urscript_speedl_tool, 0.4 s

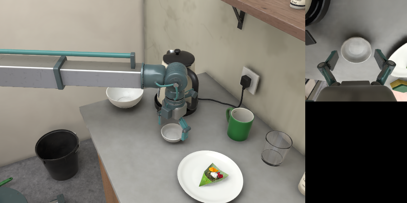R 71 699 723, 0 100 0, 70 0 -72, 96. Base. Camera 732, 0 62 79, 100 0 0

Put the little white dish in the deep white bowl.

speedl(in_tool([0.001, 0.000, 0.002, 0.00, 0.00, 0.00]), a=5)
rq_move(46)
set_base([0.000, 0.000, 0.000])
